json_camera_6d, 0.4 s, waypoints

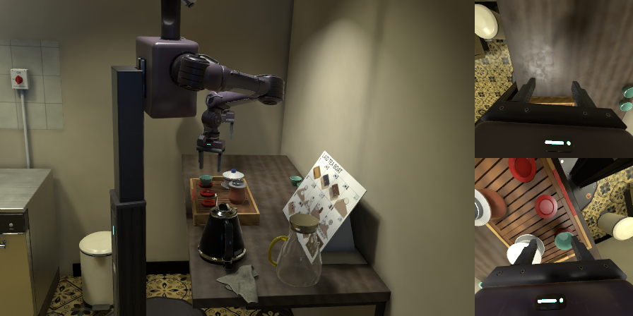R -114 39 1930, -5 95 31, -95 -14 28, 69. L -75 -107 2212, -5 95 31, 100 4 5, 74. Base. Camera 1640, 6 -95 -31
{"right": {"position": [-0.114, 0.039, 1.930], "rotation": [-0.306, 0.280, -0.910, -0.951, -0.140, 0.276], "gripper": 0.069}, "left": {"position": [-0.075, -0.107, 2.212], "rotation": [-0.037, -0.309, 0.950, 0.998, 0.038, 0.051], "gripper": 0.074}, "base": [0.000, 0.000, 0.000]}

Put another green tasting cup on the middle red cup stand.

{"right": {"position": [-0.114, 0.039, 1.931], "rotation": [-0.305, 0.281, -0.910, -0.951, -0.139, 0.276], "gripper": 0.069}, "left": {"position": [-0.075, -0.107, 2.212], "rotation": [-0.037, -0.308, 0.951, 0.998, 0.038, 0.051], "gripper": 0.074}, "base": [-0.005, 0.021, -0.237]}
